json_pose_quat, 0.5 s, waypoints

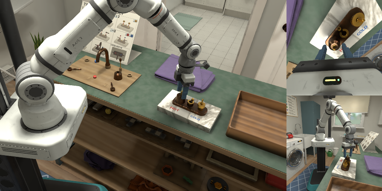R 586 276 92, 0 0 -100, 32 -95 0, 51. Base. Camera 461 -622 753, -5 79 -61, 99 10 6
{"arm": {"position": [0.586, 0.276, 0.092], "rotation": [0.000, -0.987, -0.161, -0.002], "gripper": 0.051}, "base": [0.000, 0.000, 0.000]}

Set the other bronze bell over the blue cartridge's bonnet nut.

{"arm": {"position": [0.513, 0.317, 0.143], "rotation": [0.002, -0.987, -0.160, 0.001], "gripper": 0.056}}
